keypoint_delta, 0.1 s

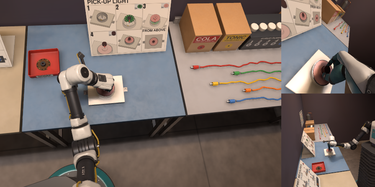R -54 1005 428, 0 100 0, 97 0 23, 12, tips 17 28 125, 15 66 126, 7 45 62, -10 43 56, -22 42 51. Base. Camera 1075, 11 92 36, 99 -12 0

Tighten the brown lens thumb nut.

R500501499497500491503500508t500495500i500504500m500500500r500500500l501500500 B500500500
